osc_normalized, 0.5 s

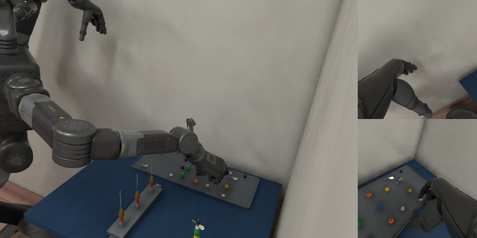R 518 -582 72, 18 26 -95, 80 -60 -1, 16, tips 17 25 107, 17 69 108, 6 43 75, -10 40 67, -22 39 60. L 299 -96 469, 1 10 -99, -85 -52 -6, 96, tips 15 12 123, 21 -106 124, 4 -106 125, -13 -107 122, -28 -104 102. Base. Camera -31 -1172 693, 50 74 -45, 84 -54 6

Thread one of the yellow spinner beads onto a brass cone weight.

[0.387, -0.061, -0.261, 0.006, -0.003, -0.074, 0.68, 0.000, 0.000, 0.000, 0.000, 0.000, 0.000, 0.000, 0.000, 0.000, 0.000, 0.000, 0.000, 0.000, 0.000, 0.000, 0.007, 0.001, -0.002, 0.000, 0.000, 0.000, -1.00, 0.000, 0.000, 0.000, 0.000, 0.000, 0.000, 0.000, 0.000, 0.000, 0.000, 0.000, 0.000, 0.000, 0.000, 0.000, 0.000, 0.000, 0.000]
